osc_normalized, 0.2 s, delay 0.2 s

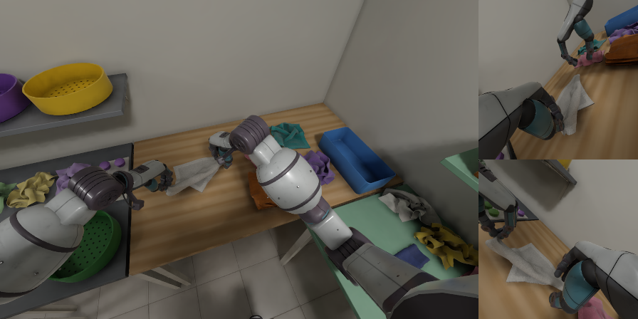R 614 2 127, 4 2 -100, 85 52 5, 35, tips 21 30 153, 30 86 155, 6 86 154. L 545 226 92, 11 -4 -99, -89 44 -12, 0, tips 24 -57 152, 30 -75 153, 8 -66 156. Base. Head -7 51. Camera 156 -9 694, 62 -8 -78, -12 -99 0

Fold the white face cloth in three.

[-0.047, 0.101, -0.077, -0.012, 0.015, -0.005, 0.41, 0.000, 0.000, 0.000, 0.000, 0.000, 0.000, 0.000, 0.000, 0.000, 0.074, 0.054, -0.029, 0.003, 0.015, -0.039, 1.00, 0.000, 0.000, 0.000, 0.000, 0.000, 0.000, 0.000, 0.000, 0.000, 0.000, 0.000, 0.000, 0.000, 0.000]
